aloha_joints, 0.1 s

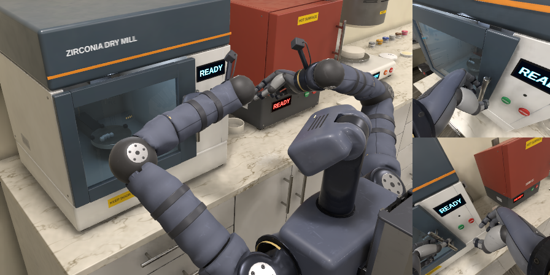R joints 124 50 -62 126 -99 102 -43, 430 -141 1221, 56 60 -58, 72 -70 -3, 16, tips 15 25 124, 15 68 125, 6 43 74, -10 40 66, -22 39 60. L joints 128 19 -84 103 73 -100 145, 520 -4 1175, 54 -45 -71, -64 -77 0, 14, tips 15 -27 124, 15 -67 125, 6 -44 75, -10 -40 66, -21 -39 60. Torso joints 547. Camera -322 653 1705, 67 -55 -50, -63 -77 0
[2.234, 0.338, -1.461, 1.805, 1.282, -1.739, 2.535, 0.14, 0.015, -0.027, 0.124, 0.015, -0.067, 0.125, 0.006, -0.044, 0.075, -0.010, -0.040, 0.066, -0.021, -0.039, 0.060, 2.166, 0.874, -1.079, 2.200, -1.732, 1.780, -0.748, 0.16, 0.015, 0.025, 0.124, 0.015, 0.068, 0.125, 0.006, 0.043, 0.074, -0.010, 0.040, 0.066, -0.022, 0.039, 0.060, 0.547]

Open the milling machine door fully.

[2.219, 0.327, -1.469, 1.804, 1.265, -1.730, 2.546, 0.08, 0.015, -0.028, 0.124, 0.015, -0.065, 0.125, 0.006, -0.044, 0.073, -0.011, -0.040, 0.066, -0.021, -0.038, 0.060, 2.167, 0.873, -1.078, 2.201, -1.731, 1.781, -0.747, 0.16, 0.015, 0.025, 0.124, 0.015, 0.068, 0.125, 0.006, 0.043, 0.074, -0.010, 0.040, 0.066, -0.021, 0.039, 0.060, 0.547]
